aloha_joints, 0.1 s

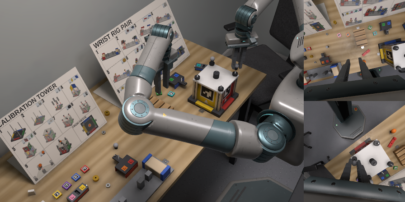R joints 131 43 -110 137 117 -76 130, 394 -184 204, 0 0 -100, 71 71 0, 20. L joints 110 39 -86 108 110 -100 -115, 540 180 258, 0 0 -100, -11 -99 0, 34. Torso joints 606. Base. Camera -118 1027 1275, 45 -54 -71, -78 -62 -3
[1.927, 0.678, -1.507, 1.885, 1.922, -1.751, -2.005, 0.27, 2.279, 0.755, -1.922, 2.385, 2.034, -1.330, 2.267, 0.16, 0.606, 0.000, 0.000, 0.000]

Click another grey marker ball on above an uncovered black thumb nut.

[1.927, 0.678, -1.507, 1.885, 1.922, -1.751, -2.005, 0.27, 2.269, 0.751, -1.928, 2.396, 2.017, -1.318, 2.281, 0.00, 0.606, 0.000, 0.000, 0.000]
